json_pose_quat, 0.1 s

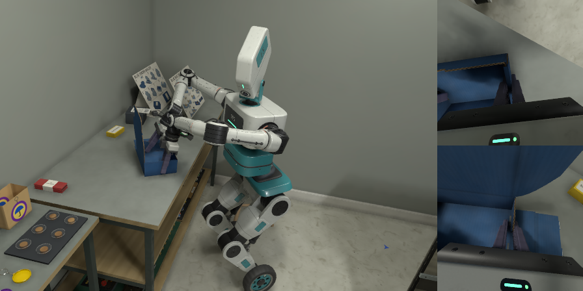R 509 -239 822, 54 -3 -84, -5 -100 0, 15. L 478 -12 824, 22 -1 -98, 0 100 0, 9. Base. Camera 790 1279 1663, -37 -81 -46, -92 37 9
{"right": {"position": [0.509, -0.239, 0.822], "rotation": [0.008, 0.959, -0.021, 0.284], "gripper": 0.015}, "left": {"position": [0.478, -0.012, 0.824], "rotation": [0.110, 0.000, 0.994, -0.003], "gripper": 0.009}, "base": [0.000, 0.000, 0.000]}

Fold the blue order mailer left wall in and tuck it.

{"right": {"position": [0.509, -0.241, 0.835], "rotation": [0.009, 0.959, -0.021, 0.283], "gripper": 0.043}, "left": {"position": [0.480, -0.012, 0.811], "rotation": [0.104, -0.004, 0.995, -0.003], "gripper": 0.000}}
